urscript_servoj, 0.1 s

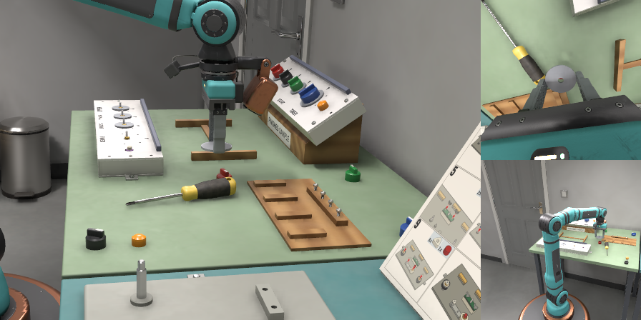R joints 4 -5 107 0 76 -20, 606 -38 83, 1 -1 -100, -27 96 -1, 57. Base. Camera 774 -1249 448, -10 95 -31, 99 11 4
servoj([0.0667, -0.0804, 1.8750, -0.0056, 1.3346, -0.3414])
rq_move(124)
set_base([0.000, 0.000, 0.0000])

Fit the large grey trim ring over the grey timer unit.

servoj([-0.0061, -0.1972, 1.9606, -0.0002, 1.3780, -0.2524])
rq_move(147)
set_base([0.000, 0.000, 0.0001])
